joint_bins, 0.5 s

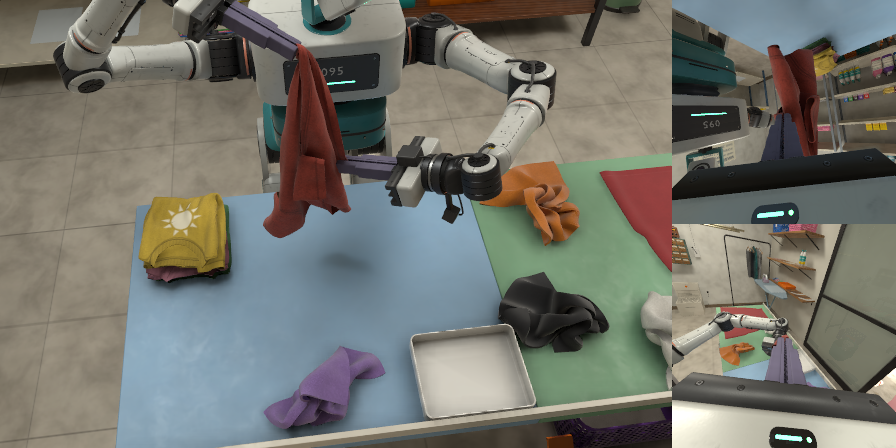R joints 127 51 -61 95 -58 69 -173, 407 -92 516, 47 82 -33, 87 -50 0, 2. L joints 107 27 -97 65 -7 88 -81, 432 -9 268, -53 -78 -34, 83 -56 0, 3. Torso joints 210. Base. Camera 1194 -113 1115, -60 7 -80, 12 99 -1

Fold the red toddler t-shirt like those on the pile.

136 129 121 136 111 127 149 0 144 152 125 153 113 110 137 0 128 128 128 128
